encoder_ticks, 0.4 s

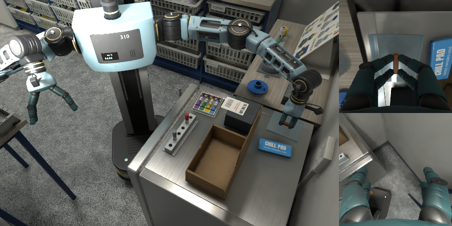R joints 69 67 -35 135 -97 97 -45, 430 -215 246, 56 15 -82, 26 -97 0, 112, tips 19 -66 131, 19 66 131, -19 66 131, -19 -66 131. L joints 104 67 -121 45 -73 81 -64, 466 630 41, 0 0 -100, 77 -64 0, 6, tips 19 12 130, 19 -10 130, -19 -10 131, -19 12 131. Torso joints 647. Base. Camera 1015 113 855, -64 6 -76, 14 99 -5
2833,2811,1653,3587,942,3157,1541,112,19,-66,131,19,66,131,-19,66,131,-19,-66,131,3226,2806,674,2555,1215,2968,1316,6,19,12,130,19,-10,130,-19,-10,131,-19,12,131,647,0,0,2048

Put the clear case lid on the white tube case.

2833,2811,1654,3588,943,3157,1542,112,19,-66,131,19,66,131,-19,66,131,-19,-66,131,3395,2879,689,2726,1115,3111,1485,0,19,-2,124,19,11,119,-19,13,118,-19,-12,119,647,0,0,2048
